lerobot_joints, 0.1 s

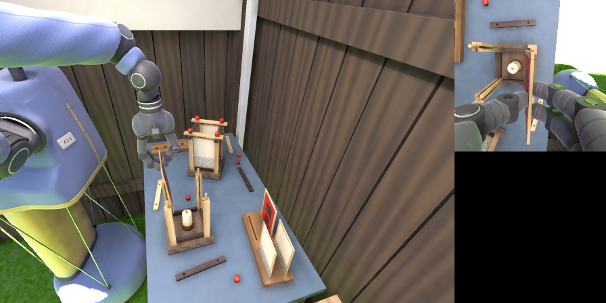R joints 154 39 -126 128 -71 40 -27, 552 -223 1168, 2 -3 -100, -96 -28 -1, 0, tips 0 -12 176, 15 9 178, -15 10 178. Torso joints 591. Base. Camera 735 -776 1626, 4 80 -60, 100 -1 5
{"j1.pos": 153.6, "j2.pos": 39.3, "j3.pos": -125.9, "j4.pos": 128.0, "j5.pos": -71.3, "j6.pos": 40.2, "j7.pos": -26.6, "grip.pos": 0, "thumb_x.pos": 0.0, "thumb_y.pos": -12.0, "thumb_z.pos": 176.1, "index_x.pos": 15.2, "index_y.pos": 9.1, "index_z.pos": 178.2, "middle_x.pos": -15.2, "middle_y.pos": 9.7, "middle_z.pos": 177.9, "t1.pos": 590.8, "forward.pos": 0.0, "left.pos": 0.0, "turn_left.pos": 0.0}

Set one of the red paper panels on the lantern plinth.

{"j1.pos": 151.5, "j2.pos": 39.9, "j3.pos": -126.5, "j4.pos": 130.0, "j5.pos": -69.5, "j6.pos": 36.9, "j7.pos": -24.6, "grip.pos": 0, "thumb_x.pos": 0.0, "thumb_y.pos": -0.7, "thumb_z.pos": 171.2, "index_x.pos": 15.2, "index_y.pos": -0.3, "index_z.pos": 174.4, "middle_x.pos": -15.2, "middle_y.pos": 0.9, "middle_z.pos": 174.0, "t1.pos": 590.8, "forward.pos": 0.0, "left.pos": 0.1, "turn_left.pos": 0.0}
